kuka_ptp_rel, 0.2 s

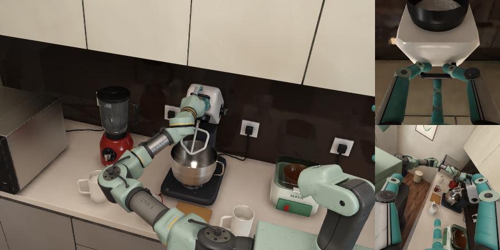R joints 87 35 -10 110 -87 106 -114, 324 -116 607, -6 95 -30, 100 4 -5, 142, tips 0 -82 147, 71 41 147, -71 41 147. L joints 75 66 -59 101 31 -42 12, 689 418 464, 100 -1 4, 3 86 -50, 28, tips 0 21 146, 20 -10 146, -19 -11 146. Torso joints 473. Camera -455 176 1031, 83 21 -52, 28 -96 6

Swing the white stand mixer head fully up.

R: PTP_REL {A1 0.05, A2 0.00, A3 0.08, A4 0.13, A5 0.04, A6 -0.03, A7 0.17}
L: PTP_REL {A1 4.20, A2 -3.13, A3 -1.69, A4 -5.19, A5 4.58, A6 -0.35, A7 -4.63}
L: GRIP(29.4)
